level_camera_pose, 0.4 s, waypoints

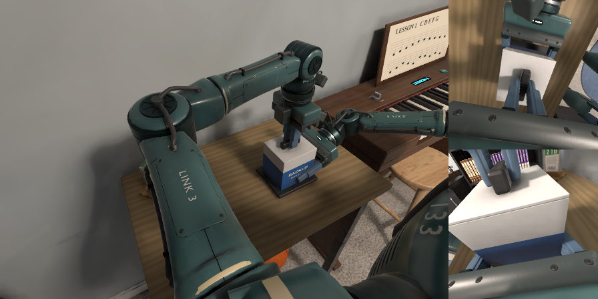R 142 514 473, -84 34 -42, -45 0 89, 88. L 134 418 469, 1 100 1, 45 1 -89, 13. Base. Camera 553, -5 68 73, 100 8 0
R535629368416534458455500589088 L534604367501600501545501411013 B500500500

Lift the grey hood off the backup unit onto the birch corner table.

R535629368416534458455500589078 L534596367501600501545501411000
